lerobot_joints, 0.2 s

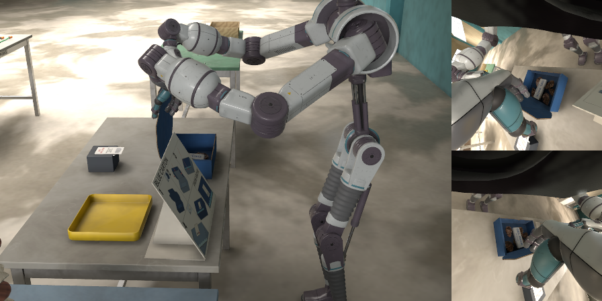R joints 66 39 -41 80 92 -98 -103, 741 -247 297, 35 9 -93, -60 79 -15, 67, tips 22 14 153, 34 102 155, 9 101 154. L joints 68 36 -44 82 95 -93 -96, 737 173 312, 34 -15 -93, 58 81 8, 66, tips 21 -15 153, 33 -101 155, 9 -101 154. Torso joints 563. Base. Camera 523 2047 942, -1 -92 -39, -100 2 -1
{"right_j1.pos": 66.2, "right_j2.pos": 38.8, "right_j3.pos": -41.1, "right_j4.pos": 79.6, "right_j5.pos": 91.7, "right_j6.pos": -97.7, "right_j7.pos": -102.6, "right_grip.pos": 56, "right_thumb_x.pos": 21.6, "right_thumb_y.pos": 14.2, "right_thumb_z.pos": 153.4, "right_index_x.pos": 33.6, "right_index_y.pos": 101.6, "right_index_z.pos": 155.1, "right_middle_x.pos": 9.2, "right_middle_y.pos": 101.1, "right_middle_z.pos": 154.4, "left_j1.pos": 68.0, "left_j2.pos": 36.3, "left_j3.pos": -44.5, "left_j4.pos": 82.0, "left_j5.pos": 95.1, "left_j6.pos": -92.8, "left_j7.pos": -95.5, "left_grip.pos": 55, "left_thumb_x.pos": 21.5, "left_thumb_y.pos": -15.1, "left_thumb_z.pos": 153.4, "left_index_x.pos": 33.5, "left_index_y.pos": -101.1, "left_index_z.pos": 154.6, "left_middle_x.pos": 8.5, "left_middle_y.pos": -101.3, "left_middle_z.pos": 154.2, "t1.pos": 563.4, "forward.pos": 0.0, "left.pos": 0.0, "turn_left.pos": 0.0}

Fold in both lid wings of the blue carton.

{"right_j1.pos": 66.2, "right_j2.pos": 38.9, "right_j3.pos": -41.1, "right_j4.pos": 79.6, "right_j5.pos": 91.8, "right_j6.pos": -97.7, "right_j7.pos": -102.6, "right_grip.pos": 56, "right_thumb_x.pos": 21.8, "right_thumb_y.pos": 13.5, "right_thumb_z.pos": 153.3, "right_index_x.pos": 33.6, "right_index_y.pos": 101.8, "right_index_z.pos": 155.1, "right_middle_x.pos": 9.1, "right_middle_y.pos": 101.0, "right_middle_z.pos": 154.4, "left_j1.pos": 70.8, "left_j2.pos": 33.0, "left_j3.pos": -47.2, "left_j4.pos": 75.5, "left_j5.pos": 93.4, "left_j6.pos": -96.9, "left_j7.pos": -104.5, "left_grip.pos": 55, "left_thumb_x.pos": 21.6, "left_thumb_y.pos": -14.8, "left_thumb_z.pos": 153.4, "left_index_x.pos": 33.5, "left_index_y.pos": -101.3, "left_index_z.pos": 154.6, "left_middle_x.pos": 8.6, "left_middle_y.pos": -101.5, "left_middle_z.pos": 154.2, "t1.pos": 563.4, "forward.pos": 0.1, "left.pos": 0.0, "turn_left.pos": 0.0}
